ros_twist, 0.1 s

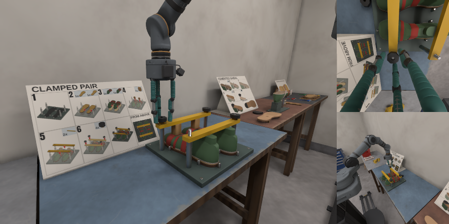R 589 240 147, 0 0 -100, -73 -68 0, 46. Base. Camera 147 557 311, 76 -60 -26, -62 -79 0

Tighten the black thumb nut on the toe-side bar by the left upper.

twist: {linear: {x: 0.000, y: 0.000, z: 0.000}, angular: {x: 0.00, y: 0.00, z: 0.00}}
gripper: {position: 0.028}
cmd_vel: {linear: {x: 0.000, y: 0.000}, angular: {z: 0.00}}
